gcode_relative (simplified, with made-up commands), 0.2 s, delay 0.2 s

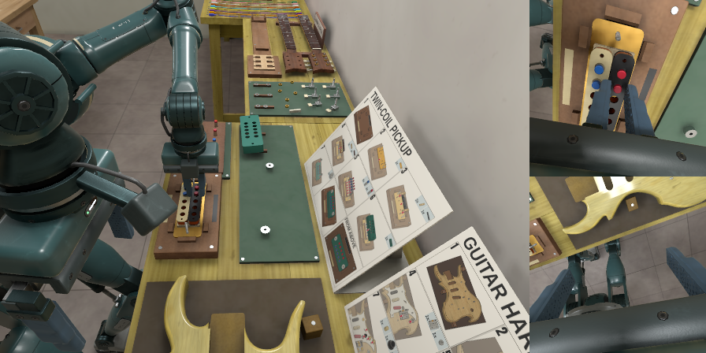R 364 -220 1163, 0 0 -100, 0 -100 0, 110. L 357 145 918, 0 0 -100, 99 14 1, 17. Base. Camera 525 -386 1471, -2 73 -68, 100 7 5

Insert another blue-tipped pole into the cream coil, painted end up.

T2 G91 G1 X-0.6 Y43.5 Z4.2
